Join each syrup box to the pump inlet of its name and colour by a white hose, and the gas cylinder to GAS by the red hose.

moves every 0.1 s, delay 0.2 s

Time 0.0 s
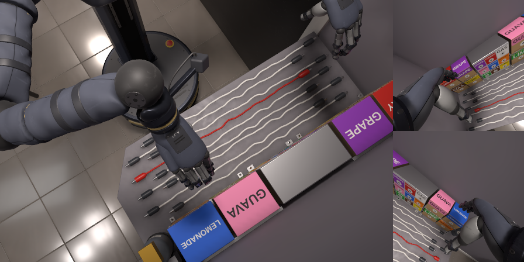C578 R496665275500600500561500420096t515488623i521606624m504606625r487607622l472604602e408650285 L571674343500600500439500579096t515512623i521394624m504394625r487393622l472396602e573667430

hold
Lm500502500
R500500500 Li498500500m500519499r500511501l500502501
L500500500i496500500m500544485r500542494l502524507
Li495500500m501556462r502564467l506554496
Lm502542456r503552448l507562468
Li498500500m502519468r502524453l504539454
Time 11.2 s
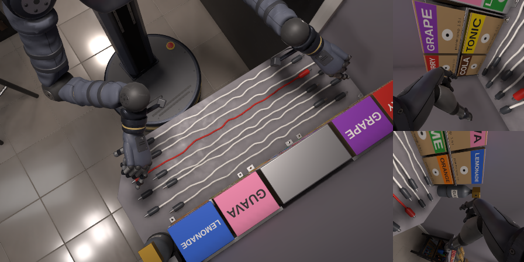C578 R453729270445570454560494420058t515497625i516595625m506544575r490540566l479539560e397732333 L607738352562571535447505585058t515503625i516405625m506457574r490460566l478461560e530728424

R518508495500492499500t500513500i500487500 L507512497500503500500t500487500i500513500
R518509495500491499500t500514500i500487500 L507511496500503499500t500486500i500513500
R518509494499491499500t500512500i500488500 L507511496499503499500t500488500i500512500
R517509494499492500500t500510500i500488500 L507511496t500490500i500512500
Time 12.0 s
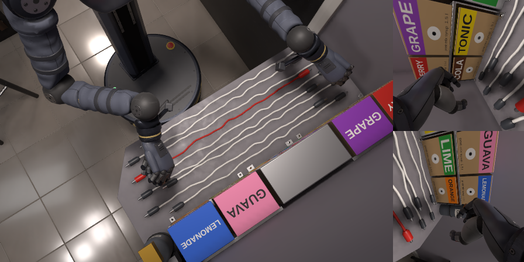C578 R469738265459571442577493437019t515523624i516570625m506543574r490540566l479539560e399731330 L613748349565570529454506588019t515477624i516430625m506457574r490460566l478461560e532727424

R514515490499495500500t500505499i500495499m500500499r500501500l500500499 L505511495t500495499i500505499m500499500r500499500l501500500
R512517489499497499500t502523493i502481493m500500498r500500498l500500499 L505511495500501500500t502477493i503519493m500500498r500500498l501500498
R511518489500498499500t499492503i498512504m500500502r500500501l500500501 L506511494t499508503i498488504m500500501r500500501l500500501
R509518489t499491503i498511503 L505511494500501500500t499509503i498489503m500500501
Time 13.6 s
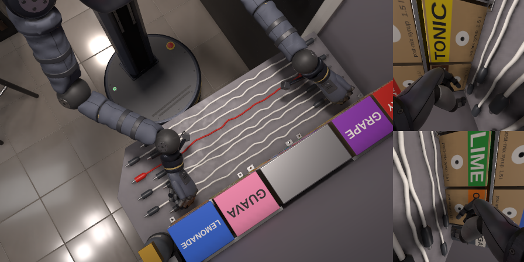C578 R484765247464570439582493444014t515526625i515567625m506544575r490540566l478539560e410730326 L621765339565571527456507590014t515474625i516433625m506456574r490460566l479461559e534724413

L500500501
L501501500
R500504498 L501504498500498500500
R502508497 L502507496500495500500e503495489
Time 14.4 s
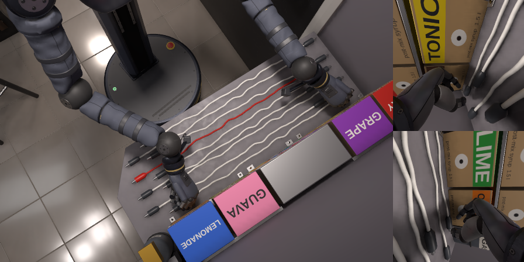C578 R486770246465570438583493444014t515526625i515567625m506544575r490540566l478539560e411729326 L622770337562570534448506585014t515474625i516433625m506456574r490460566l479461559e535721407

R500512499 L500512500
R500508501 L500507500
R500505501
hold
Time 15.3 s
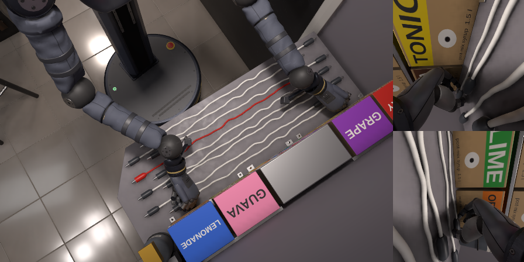C578 R486775246465570438583493445013t512527624i515567625m506544575r490540566l478539560e413730326 L622775336561570536445506583014t513473624i516433625m506456574r490460566l479461559e535719402

Rt503505500i500496500 Lt503495500i500504500
Ri500496500 Lt502495500i500504500
Rt504500500i500499500 Lt502495500i500504500
Rt504509497i501491497m500500499r500500499l501500499 Lt502494500i500505500
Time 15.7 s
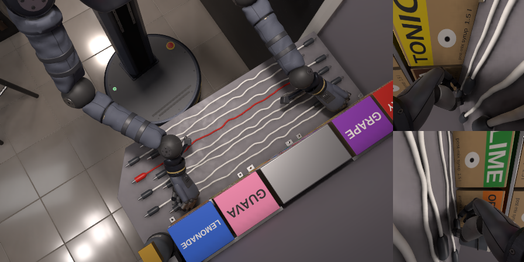C578 R486775246465570438583493445008t511530624i515563626m506543574r490540566l478539560e413730326 L622775337561570536445506583007t512469624i516438625m506456574r490460566l479461559e535719402

Rt505519494i503483493m500500497r500500497l501500497 Lt503491497i501508497m500500499r500500499l500500499
Rt506526491i504477490 Lt504482493i503517493m500500497r500500497l500500497
Rm500500497r500500497 Lt506474489i505524489l501500497
R499500501m500500497r500500497l501501497 L500500501t505475490m500500497r500500497
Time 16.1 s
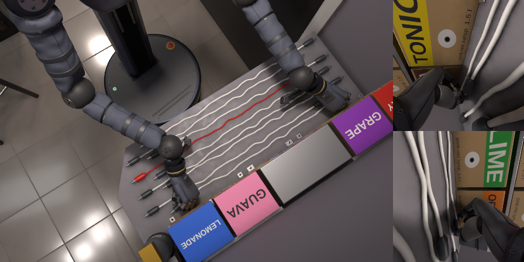C578 R486775245465570438583493445005t512532623i516560624m506544572r490540564l479539557e413730326 L622775336561570536445506583005t512467624i516440625m506456573r490460565l478461558e535719402

R498491505i504480492m500500497e493500498 L496489505m500500497r500500497l501499498
R496478510t505520493i503483494m500500497r500500497 L491476509t504479493i504520492m500500497l501499498
R492467517500499501500t504513496i501490497m500500497r500500497l500500498 L486464517500501500500t503487496i502513496m500500497r500500497l500500498
R487462524t504510497i500493498m500500497l500500498 L482459526501502500500t503488496i502511496m500500497l500500498
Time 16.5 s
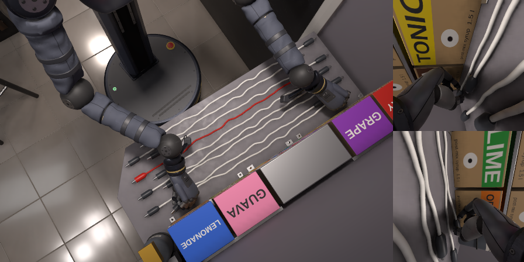C578 R485771247465570438583493445004t512532624i517559624m506544569r490540561l479540555e410730326 L620770338561570536445506583004t513466624i516440625m506456569r490460561l479460555e534722407

R483464529500499501500t504511497i501491497m500500497r500501497l500500498 L478463533502503500500t503486495i501514495m500500497r500499497l500500498
R481469531500498501500t503514496i502488496m500500497l500501498 L475470538502503500500t503483495i503517494m500500497l500499498
R479478535500498501500t503516495i502485495m500500497 L472480542501502500500t503480493i503519493m500500497r500499498l500499498
R477486539500499501500t503519494i503483494m500501498r500501499 L470488544501502500500t504478492i504521491m500500497r500499498
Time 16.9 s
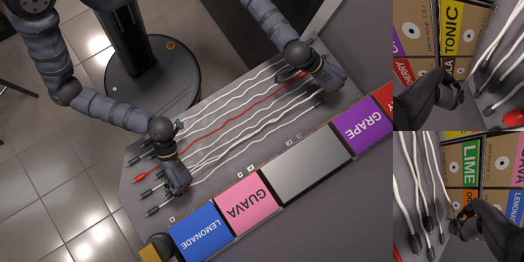C578 R478756259466570437584494447005t513532624i516561625m506544565r490541557l479540552e400731330 L611755351563570534448505585004t513467624i516440625m506456566r490459558l479460553e530729425

R475492542500499502500t503521492i503481492l500501499 L469493545502503499500t504476491i504523490m500499498l500499499e486504552
R475494542500498502500t504524491i503479491m500501499r499501499 L469494545502503499500r499499499l500499499
R476494542i503479491r499501499e470497519 L469494545502503500500r499499499
R476494541500499501500t505523491 L470492542502503500500
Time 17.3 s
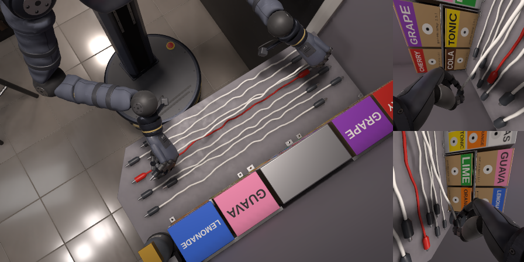C578 R468751277466569436586495449005t512533624i516560624m506545563r490542556l478542551e387732339 L597750370565569532452504588004t513466624i518440625m507455563r490458556l478458551e523731447

R476494541500498502500 L474486526504508499500
R479493539500497502500 L481479506506513499500
R491485527501494504500 L491476485507516499500
R506477510501489507500 L500476470508517499500
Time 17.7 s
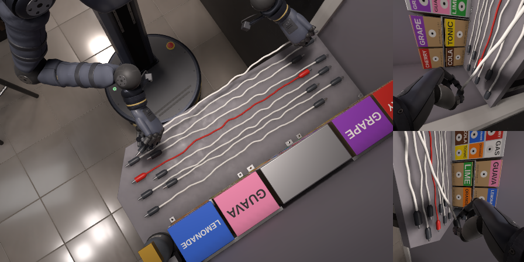C578 R458748295467569435588497452005t512533624i516560624m506545563r490542556l478542551e374729347 L586744381569566527464499593004t512466624i518440625m507455563r490458556l478458551e520727464

R520474492500487508500 L504476462508517499500t506476491r500499500
R527473479500486508500t505520493i503482493r500501500 L504476461507517499500t506478492i501521491
R530473474501486508500t505517494i503485494 L503476463507517498500t506476491i502523490
R530473475501486508500t504514496i502488496 L502477464507518498500t506476490
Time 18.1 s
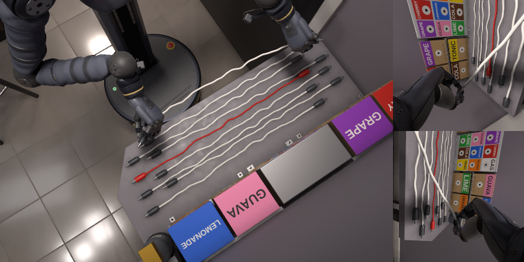C578 R464737293473565430595507469005t512533624i516560624m506545563r490543556l478542551e380729338 L587733366576562516488489599004t512466624i516440625m507455563r490457556l478458551e535723456

R529475478500486508500t504517494i503485494 L499484466507518499500
R529481479500485508500t504520493i503482493 L495494468507518499500
R529494484501485507500t504522492i503480492 L490506470506517499500
R528507489501485507500t505523491i503479491 L486515471506517499500
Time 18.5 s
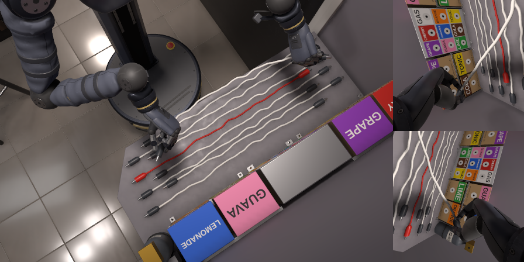C578 R478727283480563425598519490005t513533624i517560625m506545563r490543556l478542551e395727322 L587726350580559502514477596004t514466624i516440625m507455563r490457556l478458551e546718445

R527518494500485508500 L483522473507518499500
R526525497500485508500 L483524474507518499500
R526529498500485507500 L483525474507518499500
R526529498500485507500 L483525473507518498500
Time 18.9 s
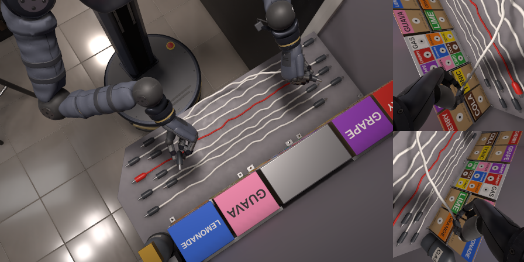C578 R490733280490561421594531512003t511534623i521559625m506545563r490543556l478542551e401724316 L580735337580558487538467586004t514466624i516440625m507455563r490457556l478458551e548717439

R526530497500485508500 L483526473506518498500
R526531496501485508500t508521492i499479491 L484526473506517499500
R527533493501486507500 L486529470507517499500
R527534490500487506500 L490533467507517499500
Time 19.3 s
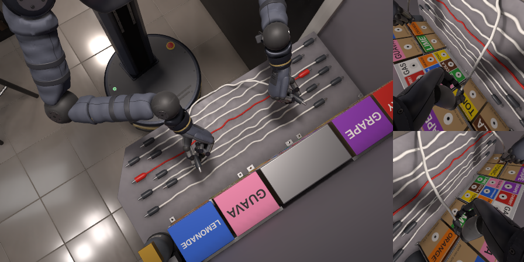C578 R502746279500561420585542532003t511534623i521559625m506545563r490543556l478542551e407722313 L573746325576558472558457570004t514466624i516440625m507455563r490457556l478458551e549716431

R524533487500490505500t509521492 L495534468506514499500
R520530486501493504500 L499531471504511500500
R515524488501494503500 L500525477503508500500
R511517491500496501500t509522492 L500518483502505500500
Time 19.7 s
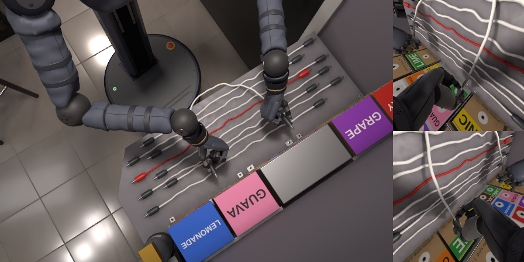C578 R513761273506561421575549544003t512534623i521559625m506545563r490543556l478542551e416720311 L570761310570560462570451552004t514466624i516440625m507455563r490457556l478458551e548715417

R506508496500498500500 L500509491501503500500
R502502500t509519493i498482492 Lt504479493i503520492
Rt509512497i497489496 Lt503487496i501513495m500500499
Rt507509497i497492497 Lt502490497i500510496
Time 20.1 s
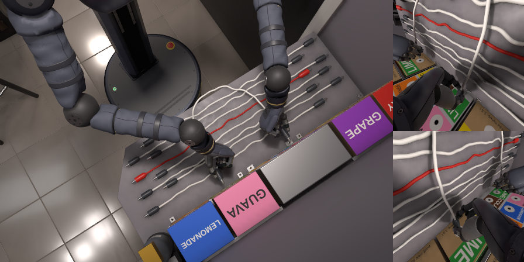C578 R517766271509561422572550547004t513533623i520560625m506545563r490543556l478542551e420719311 L570766306568561460572450547004t514466624i517440625m507455563r490457556l478458551e547714411

Rt504510497i500493498 Lt503489497i500510497
Rt500511497
Rt499510497 Lt502489497m500500501
Rt498509497
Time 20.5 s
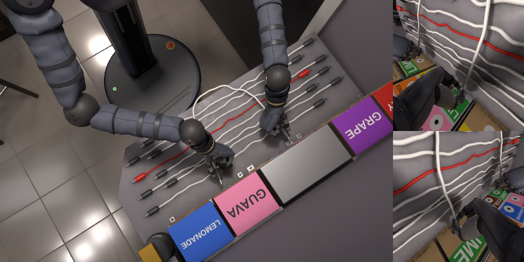C578 R517766271509561422573550547005t519533624i516561625m506545563r490543556l478542551e420719311 L570766306568561460573450547005t515467624i515439625m507455562r490457556l478458551e547714411

hold
hold
R500500499500499500500
R500500498501498501500t499509498i501491497
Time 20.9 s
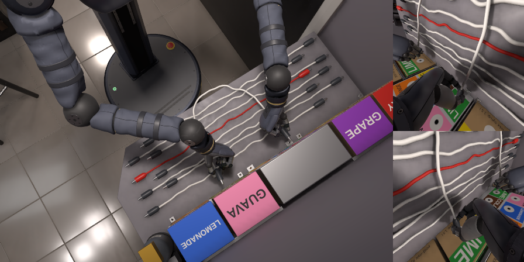C578 R516765271509561422573550547005t517533624i515561625m506545563r490543556l478542551e420719311 L570766306568561460573450547005t515467624i515439625m507455563r490457556l478458551e547714411

R500500498501498501500
R500500499501497501500 Lt500489497
R500500499501497501500
R501500498501498500500
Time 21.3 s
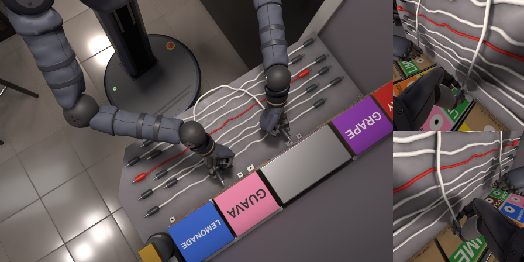C578 R517766270511562423570550550005t515532624i516561625m507545563r490543556l478542551e420718310 L570766306568561460572450547005t514467624i515439625m507455563r490457556l478458551e547714411

R501500498501498500500t499509497
R500500499502498501500
R500500499501498501500
hold
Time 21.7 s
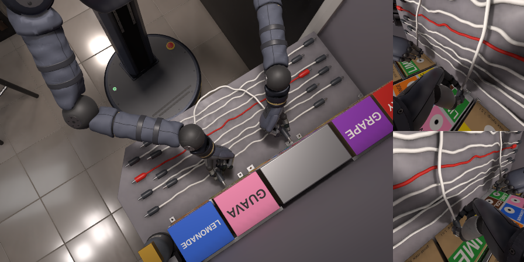C578 R517766270513564424568550554005t514533624i516561625m506545563r490543556l478542551e420717308 L570766306568561460572450547005t513467624i515439625m507455563r490457556l478458551e547714411

hold
hold
R500500499501500501500 L500501498
R500500498502501501500 L501502495i502512496
R501500497 L502501495
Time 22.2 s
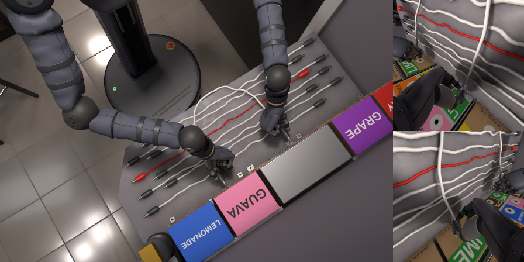C578 R517766269513564425567550554005t514533624i516561625m506545563r490543556l478542551e420717308 L570766306568561460572450547005t513467624i515439625m507455563r490457556l478458551e547714411

R502500496 L502500496
R503499497 L502499496
R503499498 L502498497
L501499498
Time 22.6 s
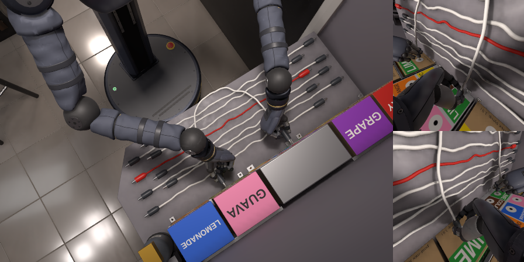C578 R518766268512566426567550555005t514533624i516561625m506545563r490543556l478542551e422716308 L571766304568561460572450547005t513467624i516439625m507455563r490457556l478458551e546713409

Rt499509497
hold
Lt500489496
hold
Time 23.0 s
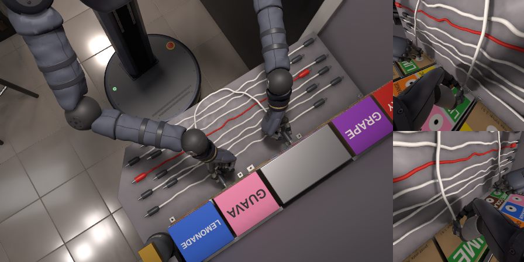C578 R518766268512566426567550555005t514533624i516561625m506545563r490543556l478542551e422716307 L572766303568561460572450547005t514467624i516439625m507455563r490457556l478458551e546713408

R501499499
R502498499 L501499499
R503498498t499510497i502490497 L502499497
R503499496t499512496i502487495 L503499496
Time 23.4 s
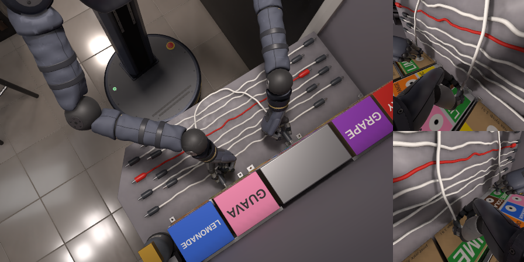C578 R518766268512566426567550555005t513533623i516560625m506545563r490543556l478542551e422716307 L572766303568561460572450547005t513467624i516440625m507455563r490457556l478458551e546713408

R503499494t500515495i503485494 L504499495t500487496i502514495
R503499493t500517494i503483493 L504499494t501484495i503516494
R504500492t500520493i503481493 L505499493t501482494i503518493
R505500492t500523492i503479492 L506499492t501479493i503520492
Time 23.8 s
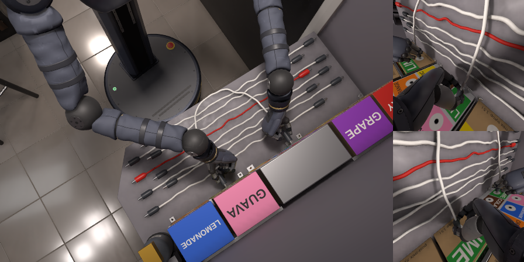C578 R519765267512566426567550555005t514533623i516559624m506545563r490543556l478542551e423715307 L572765302568561460573450547005t513467624i516440625m507455563r490457556l478458551e546713407

L505499493t501477492i503522491
R504500493 Lt502476491i504523490
Rt500521492
hold
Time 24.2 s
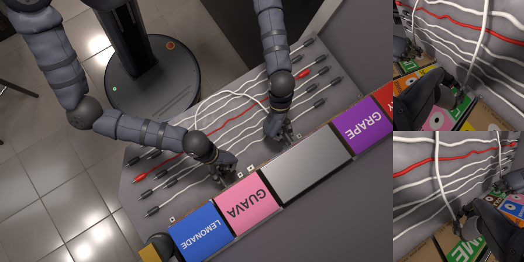C578 R519765266512566425567550554004t514534623i520560625m506545563r490543556l478542551e424715307 L573765302568561460573450547004t513467624i516440625m507455563r490457556l478458551e546712406

Rt500516494i499482492 Lt501482494i503518493
R501501499t500505498i499494498 L502500497t500494498i501506498
R499502502t500499500i501501500 L500500500t500501500i500499500
R497502505t501498500i502502500 L497501504t500502500i500498500
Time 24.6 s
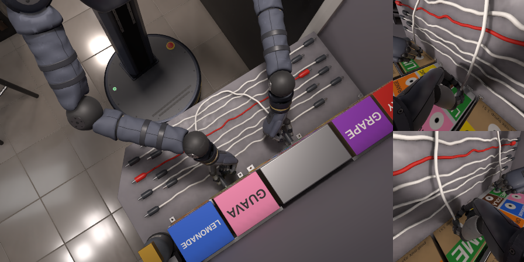C578 R519765266512566425567550554004t514534623i519560625m506545563r490543556l478542551e424715307 L573765302568561460573450547005t513467624i516440625m507455563r490457556l478458551e546712406

R494502510t500497500i501503500 L495502508t500503500i500497500
R493501511t500497500i500503500 L494502510t501503500i500497500
R495500509 L494501508i500497500
Rt501498500i499502500m500499504r500499502l500499501 Lt501503500m500502503r500502504l500501503
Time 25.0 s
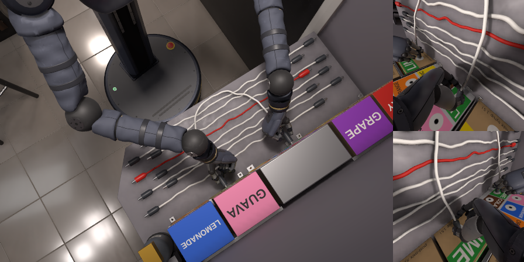C578 R518766268512566426567550555009t513531623i520563625m506545563r490543556l478542551e421717308 L572766303568561460572450547009t513470624i516437625m507455563r490457556l478458551e547714410

Rt501498501i497502500m500499506r500500504l501498505 Li500498500m500502507r500501503
Rt501498501i497502500r500499504l500498504 Lt501502500i499498500m500502507r500502507l501502506
R500500500t501498501i497502500m500500506r500497504l500500505 Lm500502504r500500504l500501503
Rt501504500i498498500m500499507r500498507l500499505 L500499501t501496500i500502500m500499506r500501506l501502505
